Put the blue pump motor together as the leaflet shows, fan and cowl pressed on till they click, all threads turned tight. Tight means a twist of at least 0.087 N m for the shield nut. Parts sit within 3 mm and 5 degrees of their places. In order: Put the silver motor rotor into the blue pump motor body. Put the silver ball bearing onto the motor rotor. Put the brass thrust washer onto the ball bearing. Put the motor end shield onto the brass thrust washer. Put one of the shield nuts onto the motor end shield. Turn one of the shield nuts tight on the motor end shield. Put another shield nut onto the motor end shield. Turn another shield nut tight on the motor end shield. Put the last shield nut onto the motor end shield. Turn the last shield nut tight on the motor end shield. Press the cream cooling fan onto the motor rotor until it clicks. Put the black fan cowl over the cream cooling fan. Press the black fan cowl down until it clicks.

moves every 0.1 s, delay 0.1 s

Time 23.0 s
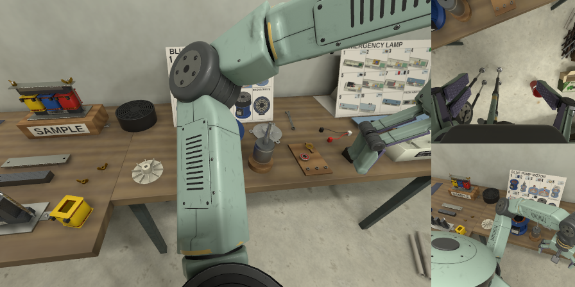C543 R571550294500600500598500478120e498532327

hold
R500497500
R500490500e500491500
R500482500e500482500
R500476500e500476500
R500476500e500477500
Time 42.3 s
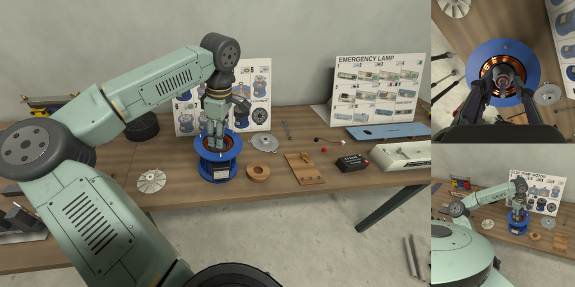C543 R504591360500600500535500594045e438551302

hold
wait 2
R501487500
R501473500500501500500
R501460500500502500500
R506458500500504500500
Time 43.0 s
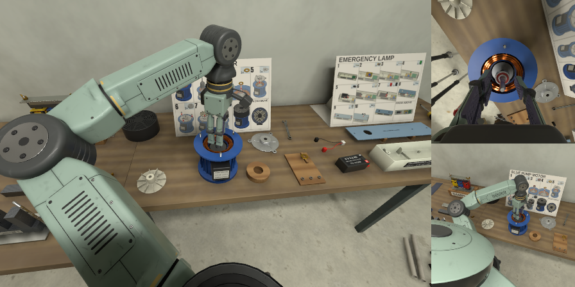C543 R505586360500600500535500593046e439549302

R525466503500508500500
R545480505500513501509
R558497506500515501500
R560510506500515500500
R560519507500515500500
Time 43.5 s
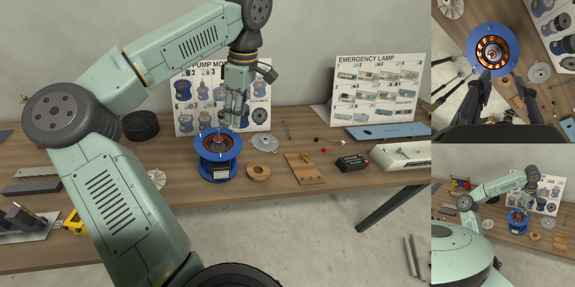C543 R520572361499600500551500586051e452541311

R560523507500516499500
R559526507500516499500
R557528506501515499500
R556530506501515500500
R555532506501515500500
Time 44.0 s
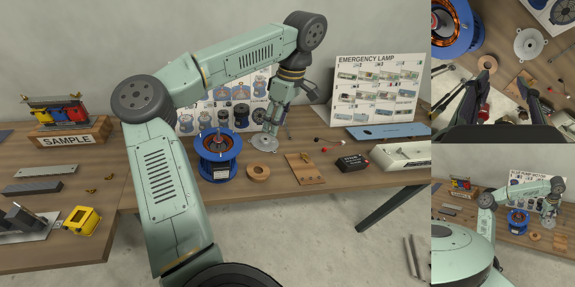C543 R551584365500600500573501569055e473545327

R554534506500515499500
R552534506500515499500
R547536506501515499500
R542537505501514499500
R526532503501509499500
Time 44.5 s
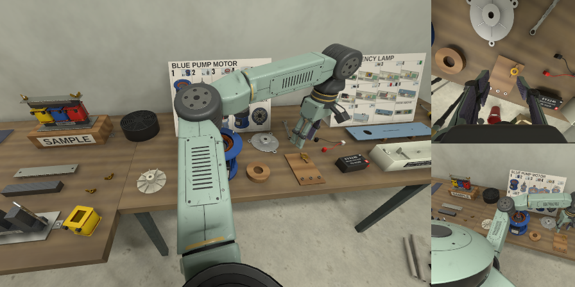C543 R579601368499600499588501547055e496554336

R511523501
R501512501
hold
R499501501500500500500
hold
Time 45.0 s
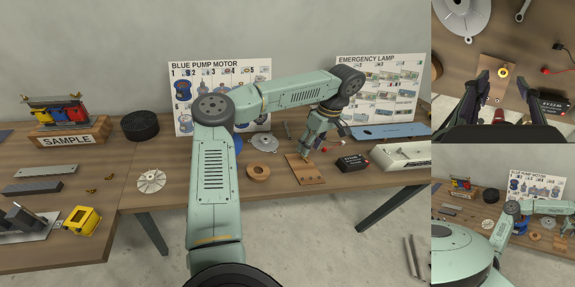C543 R586611369500600500592500540055e501560338

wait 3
R500509501500500500485
R499517502
R499520502
R500516501
R500510500
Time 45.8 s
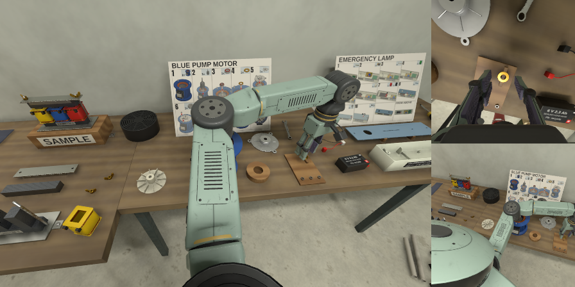C543 R585616369500600500592500539042e501562338

R500505500500500500478
R500502500
hold
hold
hold
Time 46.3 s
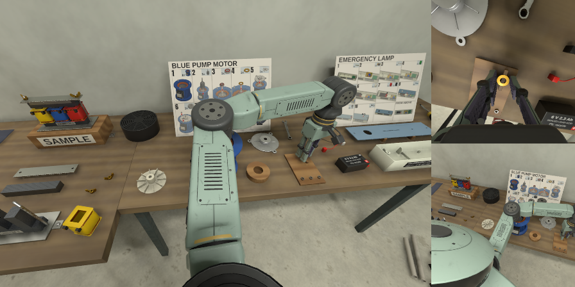C543 R585619369500600500592500539024e501564339

R496487499500498500500
R491473499500496500500
R479461498500493500490
R467456496500491500500
R457456495500490500500
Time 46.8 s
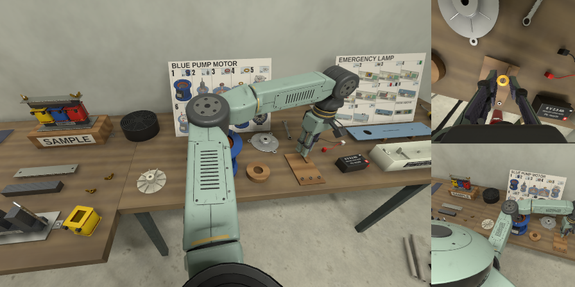C543 R579608369500600500589500546024e493556336

R451460495499490500500
R447464494499490500500
R445467494499490501500
R443469494499490501500
R443472494499490501500
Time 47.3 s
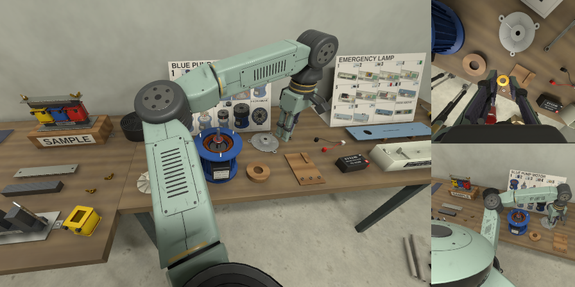C543 R556589366500600501580499560023e475548329

R442474494500490500500
R441475493500490500500
R439478493499490501500
R439480493499489501500e465493467
R441486493499490501500e467496467
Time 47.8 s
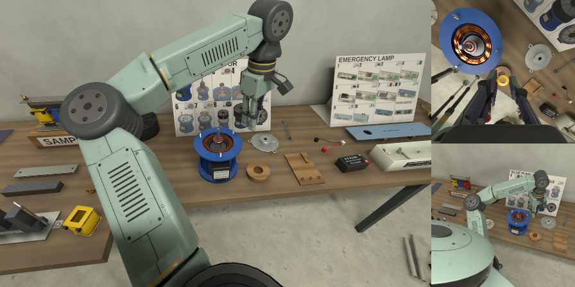C543 R526576362500600501568499573023e454544315

R447492494499491500500
R465503496499494500500
R485512499
R498511500
R500505501
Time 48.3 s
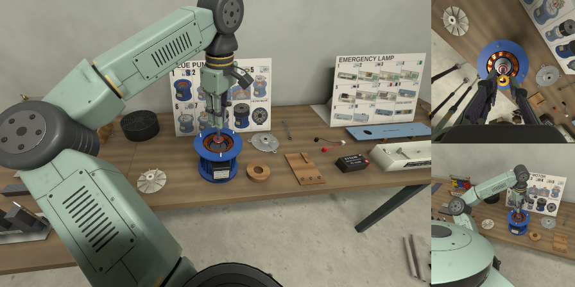C543 R505574360501600500558500581023e442545303

hold
R500500500
R501502500
R500510500
R499518500
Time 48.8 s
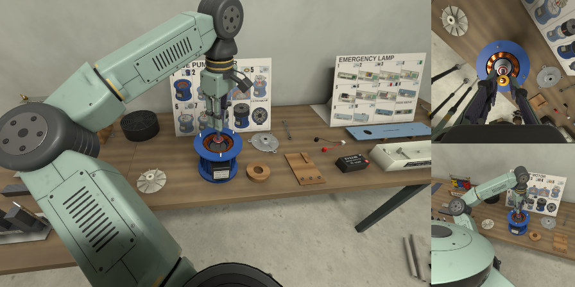C543 R505576360500600500558500581023e441545303

R499523500
R500523500
R500517500
R500512500
hold
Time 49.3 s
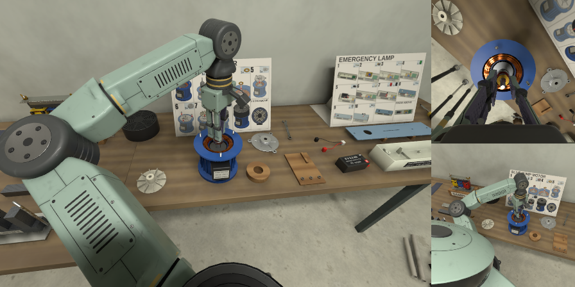C543 R504586360500600500558500581023e439551303

R500502500
hold
hold
R500501500
R500503500
R500504500
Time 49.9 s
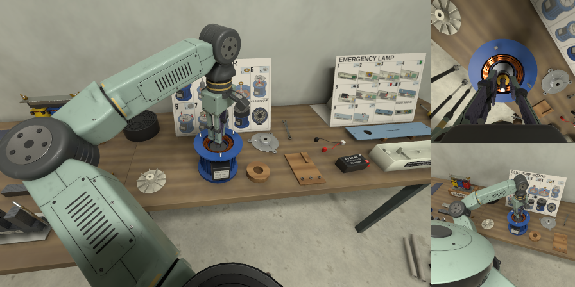C543 R504588360500600500558500581023e439551303

R500503500500500500516
R500502500
hold
hold
hold
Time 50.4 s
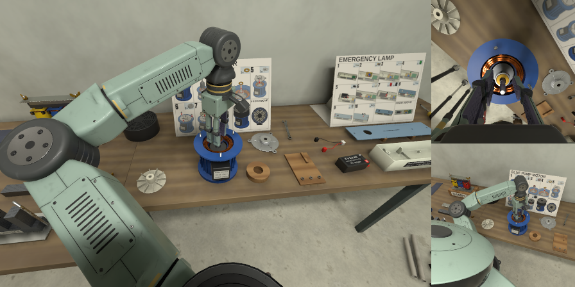C543 R504589360500600500558500581040e439552303

hold
R500486500
R501471501
R505458503
R512458508500500500540
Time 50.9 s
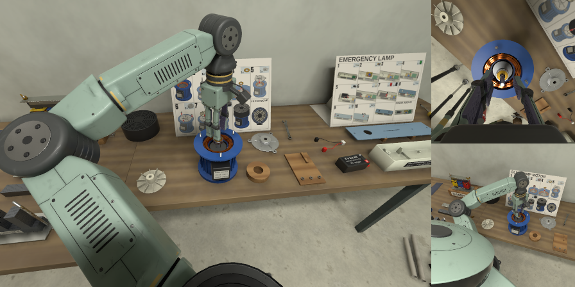C543 R505579360500600500558500581040e441547304

R528474519500500500540
R544494529500500500540
R551514534500500501540
R551525534501500500536
R548532532501500500500
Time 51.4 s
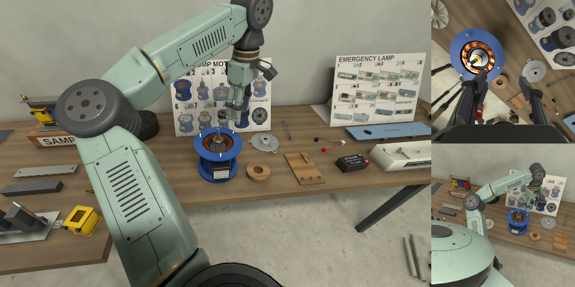C543 R523575372500600499558501581067e456542315

R546535531
R545538530
R543541528
R540544526
R533543522
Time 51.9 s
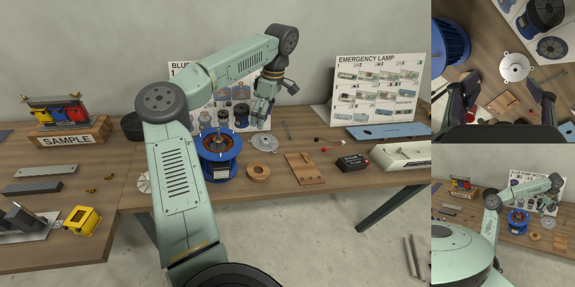C543 R546594388500600499558501581090e477550330

R522536514
R509525506
R501514502
hold
hold
